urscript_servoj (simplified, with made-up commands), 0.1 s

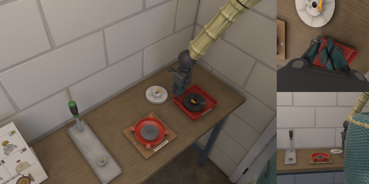R joints 146 23 -1 121 138 25 50, 626 -343 83, 6 1 -100, -43 -90 -4, 19. Torso joints 698. Base. Camera 462 503 1042, 28 -59 -76, -91 -42 0
servoj([2.5454, 0.3950, -0.0133, 2.1114, 2.4030, 0.4412, 0.8723])
rq_move(212)
set_torso([0.698])
set_base([0.000, 0.000, 0.0000])

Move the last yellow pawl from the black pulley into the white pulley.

servoj([2.5908, 0.3885, -0.0577, 2.2051, 2.3578, 0.4050, 0.8755])
